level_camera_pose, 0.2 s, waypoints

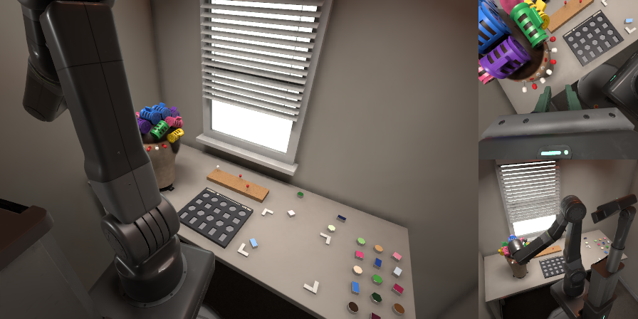R -340 391 623, 31 91 28, 51 9 -85, 28. Base. Camera 672, 4 56 83, 100 -6 0
R415598406531591528551509415028 B500500500

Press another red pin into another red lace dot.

R427600401522594525542514410028
